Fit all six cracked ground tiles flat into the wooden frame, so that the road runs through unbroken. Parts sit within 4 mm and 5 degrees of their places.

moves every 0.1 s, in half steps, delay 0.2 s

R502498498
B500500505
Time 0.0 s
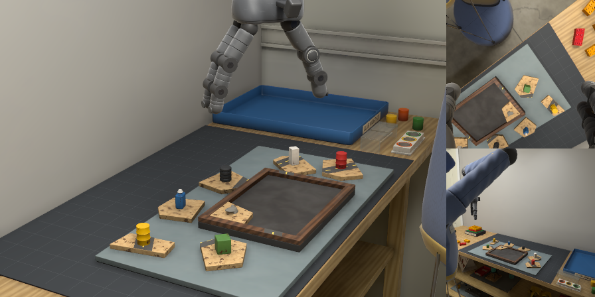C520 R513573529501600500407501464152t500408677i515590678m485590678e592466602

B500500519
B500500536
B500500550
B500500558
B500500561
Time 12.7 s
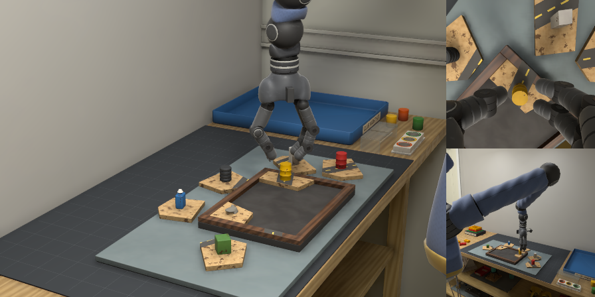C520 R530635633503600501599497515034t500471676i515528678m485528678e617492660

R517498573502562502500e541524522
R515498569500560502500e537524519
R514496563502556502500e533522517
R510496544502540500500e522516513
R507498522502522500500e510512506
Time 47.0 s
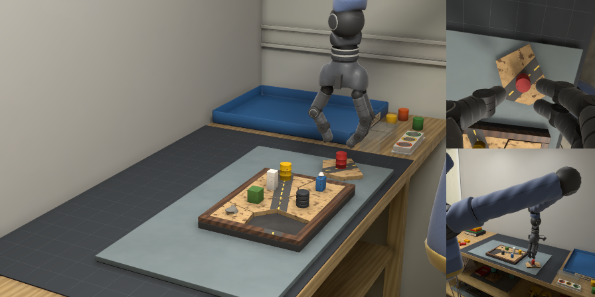C520 R564635654501600500591500458037t500470677i515529678m485529678e659500671

R500498498
hold
hold
R500506496
R500518496t500504500i500496500m500495500
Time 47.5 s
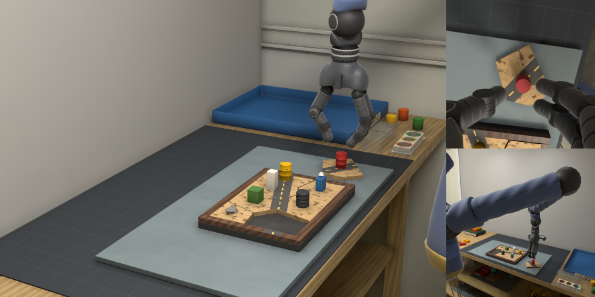C520 R564635654501600501591500458037t500470677i515529678m485529678e659500671

R500530496t500505500i500495500m500494500e499540514
R500538498t500505500i500495500e503558520
R502538498t500503499i500498499m500497499e501552516
R502530498t500509497i500493498m500493498
R500520496t500504500i500496500m500495500
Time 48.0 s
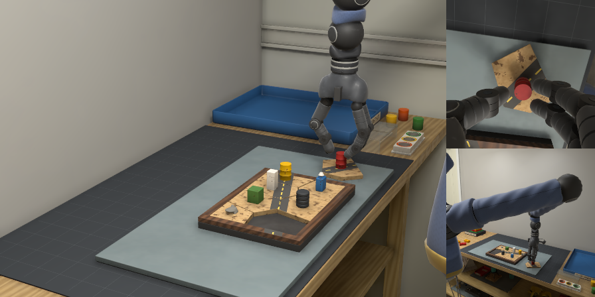C520 R564643654501600500591499458027t500474677i515524678m485524678e658508674

R500510496500500500500
R500504498t500496502i500498501m500497501
Rt500503499i500498499m500497499
R500498498t500513495i500491497m500490496
Rt500522490i500484494m500484493
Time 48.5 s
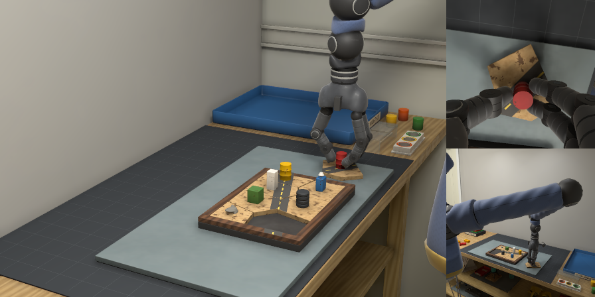C520 R564647654501600500591499458019t500478676i515520678m485518678e658512675

Rt500519492i500486495m500486494
Rt500514494i500489496m500488496
R500496496t500514495m500489496
R498490494500504500500
R494480488500510500500
R485460469500522500500
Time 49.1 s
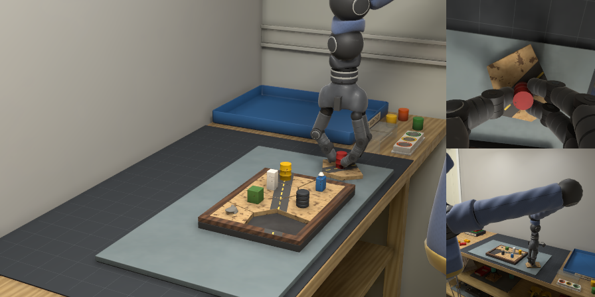C520 R564647654501600500591499458013t500481675i515518677m485516677e658512675

R474442451500534500500
R463432430500550500500t500517493i500487495m500487495e470486495
R455436416500564500500t500520491i500484494m500484494e456488494
R453452410498568500500t500521490m500483493e440488490
R453468410498570498500t500521490i500483493e432492489
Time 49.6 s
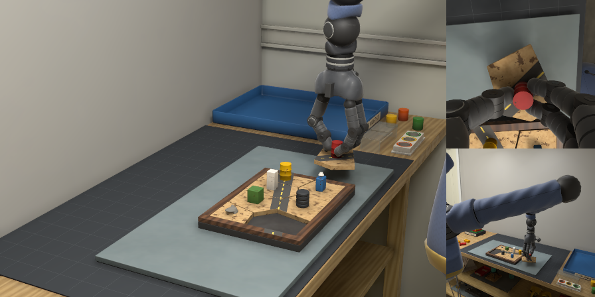C520 R559636644500600500576500435013t500481675i515518677m485516677e653508673

R455482410498570498500e426500489
R453492410498570500500e426508489
R453496410498570502500e424512487
R454498408498570500500e421514485
R454498406498572500500e415516479
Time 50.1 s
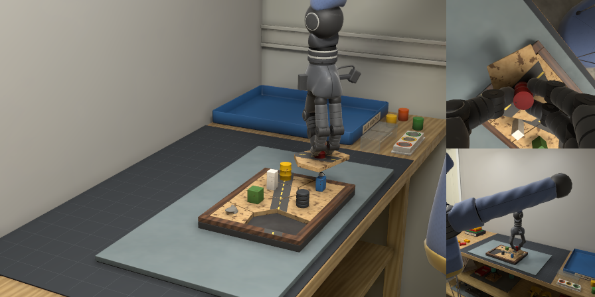C520 R545628620501600500518500402013t500482675i515518677m485516677e633506670

R454500406498572500500e417516477
R454498408498572500500e417516473
R452498408498574500500e417516469
R454500408498572500500e417516465
R461512422500560500500e427504463
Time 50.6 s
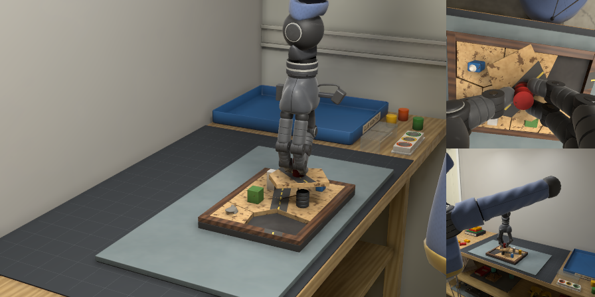C520 R532629595500600500452500412013t500482675i515518677m485516677e608508663

R470526441500546502500e445514474
R483538463498528502500e466534491
R495546484498514500500e482542503
R498538494e490532504
R500522496
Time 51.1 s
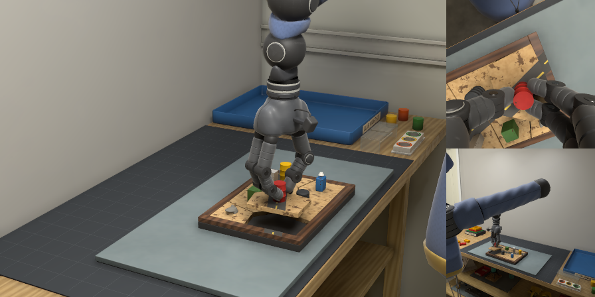C520 R522634576500600500415500447013t500482675i515518677m485516677e588512654

R500508496
hold
R500498498
hold
hold
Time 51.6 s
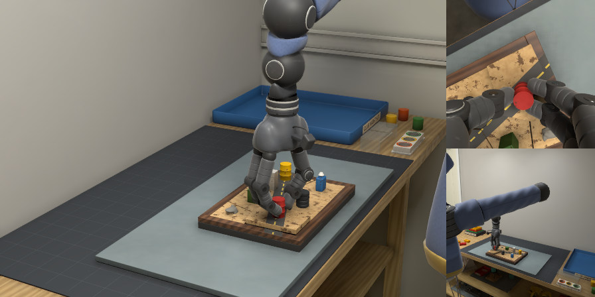C520 R522641576500600500414500449013t500482675i515518677m485516677e586517654

hold
R498496500
R498496502
R500500500
R500504498
R500506498
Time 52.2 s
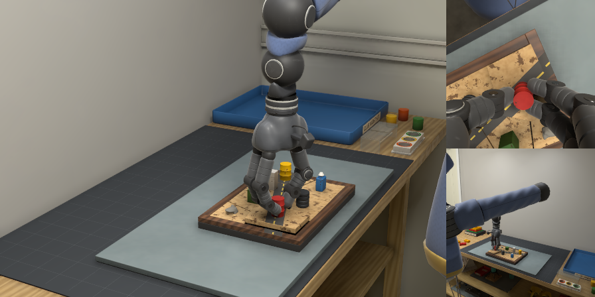C520 R522641576500600499414500449013t500482675i515518677m485516677e587517654

R500508498
R500508496
R500508496t500516493i500487495m500487495
R500504498t500505498i500495499m500496499
R500500498t500499500i500501500m500501500
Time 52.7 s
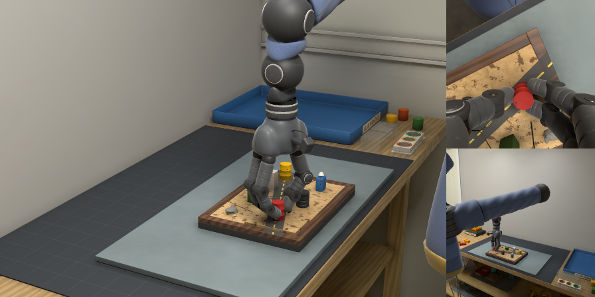C520 R522643577500600499414500449013t500482675i515518677m485516677e586519654

Rt500498500i500502500m500502500
hold
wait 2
R498492498t500496500i500504500m500505500
R498482498t500492500i500510500m500511500
R500458496t500492501i500512501m500513501
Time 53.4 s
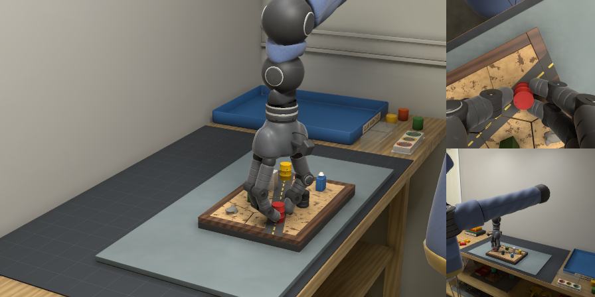C520 R522644577500600499414500449018t500479675i515520677m485518677e586519654

R500436496t500495501i500507501m500508501e518456499
R498418496t500491501i500508501m500508501e522442495
R498408496i500505500e526434493
R498412496e527412481
R498426498e525414477
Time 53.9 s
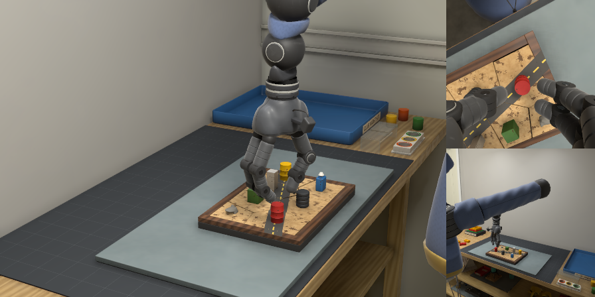C520 R522631576499600500414499449039t500470676i515531678m485531678e589510653

R500452498e518452489
R500476498e510484498
hold
hold
hold
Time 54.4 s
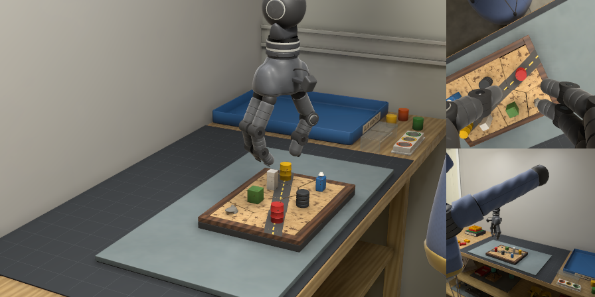C520 R522614576500600500414499449048t500464677i515535678m485535678e594493649

hold
hold
hold
hold
hold
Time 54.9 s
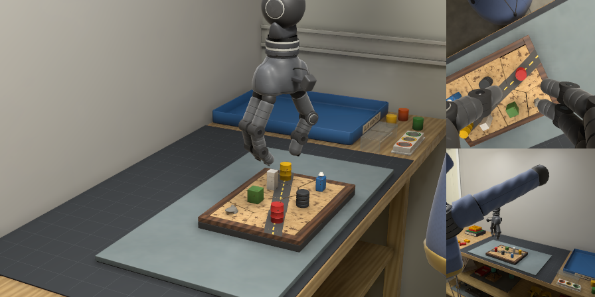C520 R522614576500600499414500449048t500464677i515535678m485535678e594493649

hold
hold
hold
hold
hold
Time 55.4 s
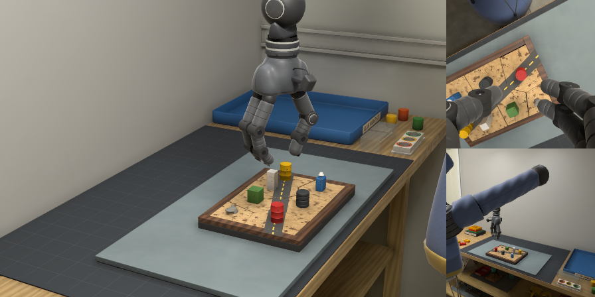C520 R522614576500600499414500449048t500464677i515535678m485535678e594493649

done
